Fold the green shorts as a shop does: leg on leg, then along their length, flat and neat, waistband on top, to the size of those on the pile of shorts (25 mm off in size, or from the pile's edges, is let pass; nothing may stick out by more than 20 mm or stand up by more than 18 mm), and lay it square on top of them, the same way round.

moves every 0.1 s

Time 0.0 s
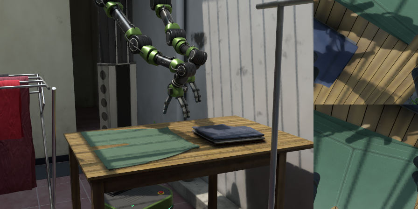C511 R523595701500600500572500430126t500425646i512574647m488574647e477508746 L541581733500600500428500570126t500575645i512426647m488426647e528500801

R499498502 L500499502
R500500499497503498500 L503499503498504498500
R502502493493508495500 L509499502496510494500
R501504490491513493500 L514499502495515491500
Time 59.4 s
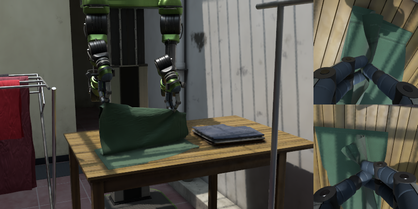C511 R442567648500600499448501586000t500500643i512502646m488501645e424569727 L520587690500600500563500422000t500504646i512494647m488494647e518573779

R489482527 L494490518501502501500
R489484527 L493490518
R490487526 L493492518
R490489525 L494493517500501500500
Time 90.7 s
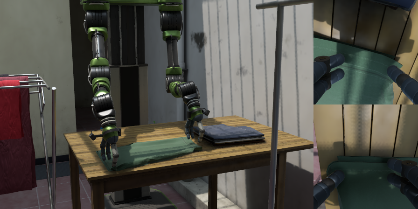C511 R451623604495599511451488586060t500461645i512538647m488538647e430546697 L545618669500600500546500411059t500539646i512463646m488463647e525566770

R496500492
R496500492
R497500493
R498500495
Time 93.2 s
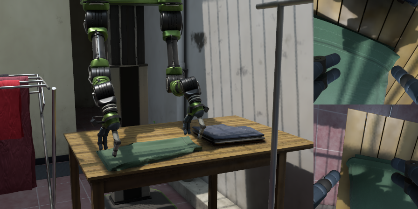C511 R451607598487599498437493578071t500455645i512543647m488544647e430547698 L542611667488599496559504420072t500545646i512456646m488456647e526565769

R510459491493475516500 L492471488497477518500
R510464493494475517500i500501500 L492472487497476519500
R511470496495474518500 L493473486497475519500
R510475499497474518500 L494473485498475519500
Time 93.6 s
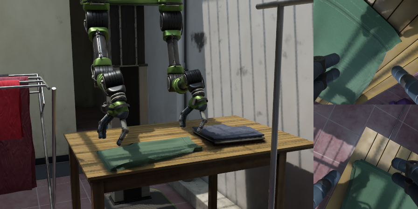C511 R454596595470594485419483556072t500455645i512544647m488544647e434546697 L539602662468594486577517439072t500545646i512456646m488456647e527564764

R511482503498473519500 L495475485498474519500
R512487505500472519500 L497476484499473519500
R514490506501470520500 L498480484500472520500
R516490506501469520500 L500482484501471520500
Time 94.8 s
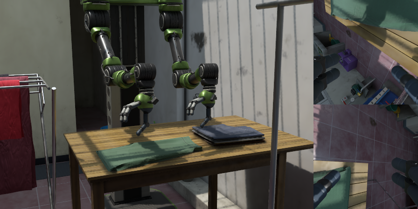C511 R476585600459568439445428458072t500455645i512544647m488544647e448545702 L545589645453568444559571537072t500545646i512456646m488456647e535556752

R539494513504463517500 L525501491509463515500
R541495514504463516500 L527501492509463514500
R542496515504463515500 L530502492509462513500
R544497516504463515500 L531501493508462512500
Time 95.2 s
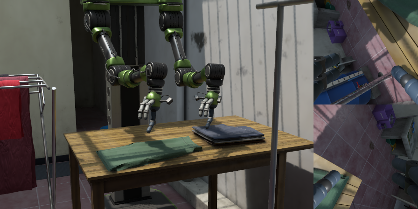C511 R491583604476565427482424438072t500455645i512544647m488544647e453546705 L555590641469568434524573564072t500545646i512456646m488456647e539554748

R545497517503463514500 L533500494507462511500
R546498518502463513500 L535498495506463510500
R546498520501463512500 L536497496506463509500
R547498521501463512500 L536496497505463509500
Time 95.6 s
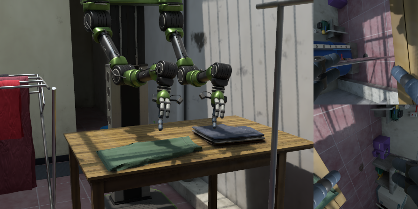C511 R507583609499564424522426437072t500455645i512544647m488544647e458545708 L567590639491571430485568572072t500545646i512456646m488456647e542551746

R547498524501463512500 L536495499504462509500
R546499526502463512500 L535496501504462509500
R545499529502463513500 L535496504505462509500
R544500531502463513500 L535496506505462509500
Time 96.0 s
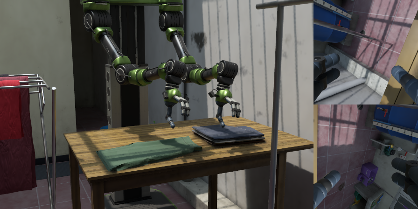C511 R524583618522568430558433453072t500455645i512544647m488544647e462545711 L580589639514575436448561560072t500545646i512456646m488456647e546548743

R542500533502463514500 L533497508505462510500
R540500535503463514500 L532496510504462510500
R537500538503463515500 L530497512505462510500
R534500539503464515500 L528496513505462511500
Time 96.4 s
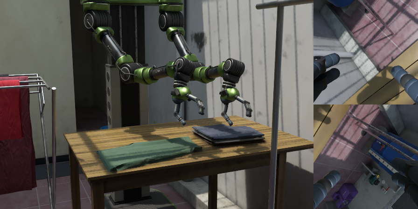C511 R538583630537575445582446482072t500455645i512544647m488544647e467544714 L592588642530581450420550533072t500545646i512456646m488456647e550545742

R531500541503464515500 L525496514505462511500
R529500542503464516500 L522496515504462512500
R526501543503464517500 L520496515504462512500
R522500543503464518500 L517495515504461513500
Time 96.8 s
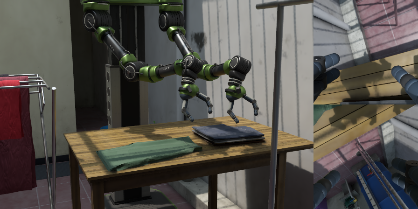C511 R549584644541584465591463518072t500455645i512544647m488544647e472542718 L600588648536588471407537496072t500545646i512456646m488456647e554542740

R519500543504465518500 L515495514503461514500
R516499543504465518500 L512494513503461515500
R512498543504465519500 L509494512503461516500
R509497543504465520500 L507493510502461516500
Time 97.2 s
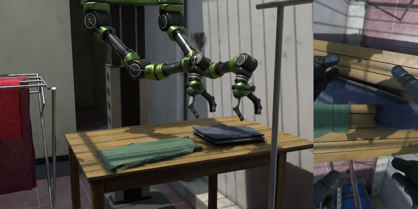C511 R554584659532594485582481554072t500455645i512544647m488544647e477540722 L605586652529595490414521454072t500545646i512456646m488456647e558539740

R506496542504466521500 L504491507501461517500
R503494540504466521500 L503490505501460518500
R501493538503466522500 L501488502500460520500
R499492535503468521500 L500487499499463520500
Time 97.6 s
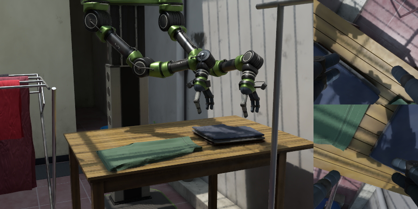C511 R556583673510599498557496582072t500455645i512544647m488544647e482538726 L606583653509600500441506420072t500545646i512456646m488456647e562536739

R498494525502478515500 L499490499499474514500
R498496513502489508500 L499494500499486507500
hold
hold
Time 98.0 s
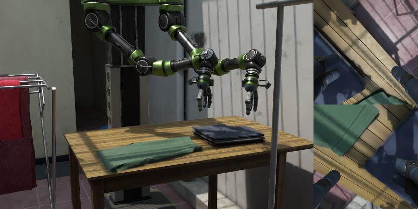C511 R556582678500600501545500589072t500455645i512544647m488544647e485536729 L606582653500600500456500410072t500545646i512456646m488456647e563535739

R497499500500500500500 L498499500
R498499501
B499501497
B498503490
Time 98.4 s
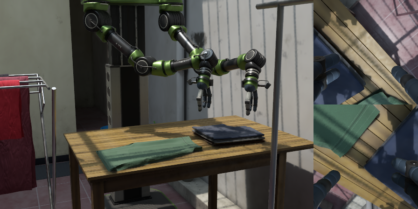C511 R555582677499600501546500589072t500455645i512544647m488544647e485536729 L605582652500600500455500411072t500545646i512456646m488456647e563536739

B495506478
B492510466
B489513455
B487516445
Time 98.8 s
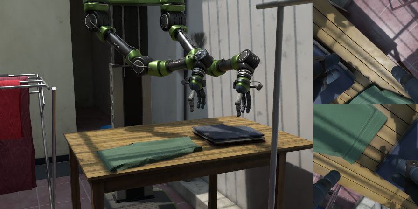C511 R544582673500600501555500584072t500455645i512544647m488544647e481536731 L592582643500600500446500416072t500545646i512456646m488456647e560536735

B486519437
B484521429
B483522424
B482523420
